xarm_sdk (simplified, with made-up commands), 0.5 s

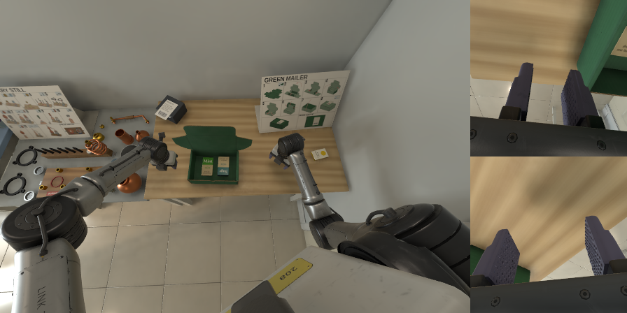R 336 -352 891, 0 0 -100, -95 -31 0, 72. L 570 91 918, 0 0 -100, -55 -83 0, 34. Base. Head -31 69. Camera 208 -29 1655, 31 -19 -93, -52 -85 0
right.set_servo_cartesian([336.2, -352.1, 890.6, -180.0, 0.2, -72.0])
right.set_gripper_position(655)
left.set_servo_cartesian([570.3, 90.8, 918.5, 179.8, 0.2, -33.6])
left.set_gripper_position(304)
base.move(0.0, 0.0, 0.0)
head.move(-31.4, 68.8)

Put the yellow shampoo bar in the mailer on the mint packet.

right.set_servo_cartesian([299.1, -485.2, 872.0, -180.2, 0.1, -92.6])
left.set_servo_cartesian([570.4, 91.1, 918.5, 179.8, 0.2, -33.6])
base.move(0.0, -0.1, 0.0)
